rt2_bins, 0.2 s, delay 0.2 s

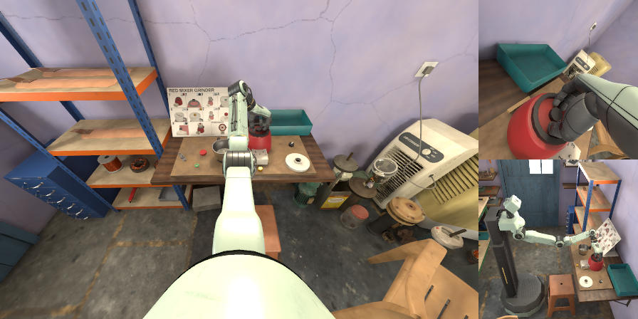R 849 -110 152, 0 -2 -100, 32 -95 2, 37, tips 19 28 148, 31 84 150, 8 84 150, -13 49 73. Base. Head 0 46. Camera 110 0 665, 69 0 -72, 0 -100 0

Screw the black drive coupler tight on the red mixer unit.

0 128 128 128 128 128 181 163 128 128 128 128 128 128 128 128 128 128 128 129 128 128 128 128 128
